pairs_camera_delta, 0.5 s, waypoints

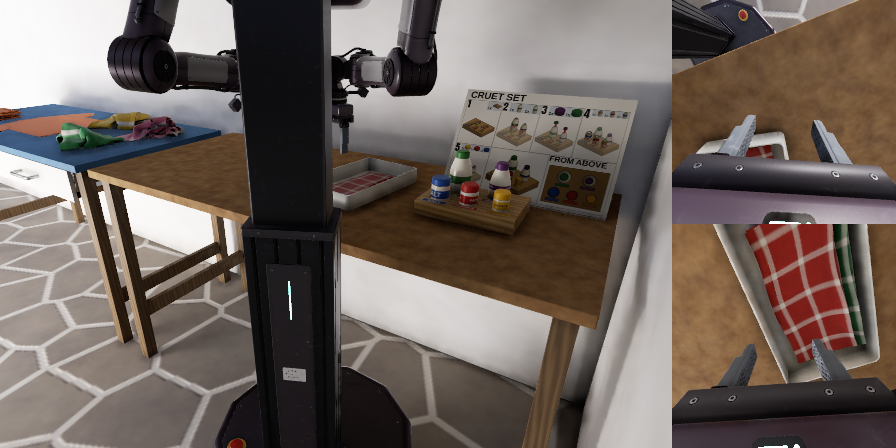R 0 -221 1248, 1 91 41, 53 34 -78, 70. L -168 -174 1149, 2 91 41, -54 -34 77, 70. Base. Camera 1232, -1 -91 -41

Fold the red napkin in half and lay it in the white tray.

R: position x=-84 y=+13 z=-37 rotation rx=+0.2 ry=+8.3 rz=+4.1 | L: position x=-102 y=+1 z=-10 rotation rx=+0.1 ry=+8.3 rz=+4.2 | base forward=+0 left=+0 turn_left=+0.0
